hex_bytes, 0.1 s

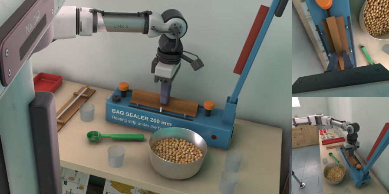R 96 610 1003, 0 100 0, -30 0 -95, 17. Base. Camera 710, 3 52 85, 100 -7 0

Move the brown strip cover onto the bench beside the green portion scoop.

801800794800800800FEF800800800
